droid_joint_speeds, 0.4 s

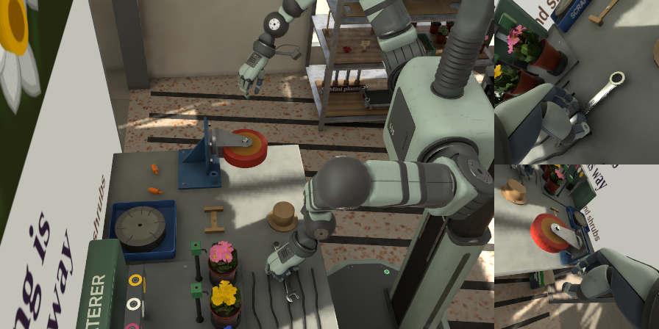R joints 154 23 -28 117 -32 -17 -64, 447 -311 158, 0 0 -100, 75 66 0, 11, tips 13 23 104, 13 56 105, 5 37 62, -8 34 55. L joints 119 19 29 131 44 32 20, 391 189 2, -17 -3 -99, -96 -24 17, 4, tips 14 -26 91, 16 -48 92, 5 -38 53, -9 -36 47. Torso joints 761. Base. Camera 524 860 1082, -4 -69 -72, -100 4 2

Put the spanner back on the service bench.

[0.00, 0.00, 0.00, 0.00, 0.00, 0.00, 0.00, 0.87, 0.000, 0.000, 0.000, 0.000, 0.000, 0.000, 0.000, 0.000, 0.000, 0.000, 0.000, 0.000, 0.00, 0.00, 0.00, 0.00, 0.00, 0.00, 0.00, 0.86, 0.000, 0.016, 0.002, -0.005, -0.022, 0.001, 0.000, 0.001, 0.011, 0.000, 0.004, 0.010, 0.000, 0.000, 0.000, 0.000]
